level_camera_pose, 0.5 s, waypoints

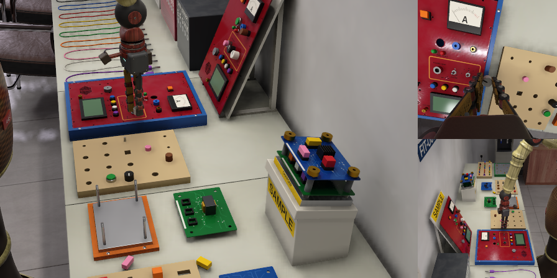R -194 836 1473, 0 100 0, 45 -1 -89, 21. Base. Camera 1744, 1 54 84, 100 -1 0
R451709618500600500545499411021 B500500500

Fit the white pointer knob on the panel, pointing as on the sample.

R450709622500600500511500401000
